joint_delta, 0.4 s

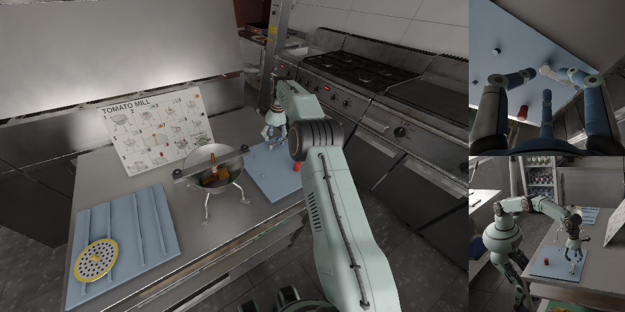R joints 16 55 35 3 81 62, 641 -185 80, -1 0 -100, 21 -98 0, 41, tips 0 -29 146, 24 14 146, -24 14 147. Torso joints 243. Base. Camera 51 186 632, 67 -20 -71, -29 -96 0

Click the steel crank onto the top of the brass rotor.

R498508545500447499483t500509498i490494497m511494496
